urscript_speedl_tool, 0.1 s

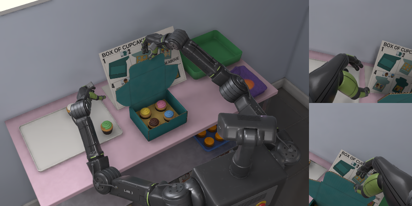R -38 1070 1270, -29 95 12, -52 -26 81, 22, tips 15 28 125, 24 65 125, 6 65 126, -10 40 66, -21 39 59. L -266 1215 1173, 55 58 59, 74 -3 -67, 56, tips 15 -11 124, 24 -83 125, 7 -82 125, -10 -40 67, -21 -39 60. Base. Camera 1422, -1 74 68, 100 1 0

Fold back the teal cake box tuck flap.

speedl(in_tool([-0.001, 0.003, -0.001, 0.00, 0.00, 0.00]), a=5) # right
rq_move(196) # right
set_thumb([0.000, 0.000, 0.000]) # right
set_index([0.000, 0.000, 0.000]) # right
set_middle([0.000, 0.000, 0.000]) # right
set_ring([0.000, 0.000, 0.000]) # right
set_little([0.000, 0.000, 0.000]) # right
speedl(in_tool([0.002, -0.002, 0.008, 0.00, 0.00, 0.00]), a=5) # left
rq_move(106) # left
set_thumb([0.000, 0.000, 0.000]) # left
set_index([0.000, 0.000, 0.000]) # left
set_middle([0.000, 0.000, 0.000]) # left
set_ring([0.000, 0.000, 0.000]) # left
set_little([0.000, 0.000, 0.000]) # left
set_base([0.000, 0.000, 0.00])
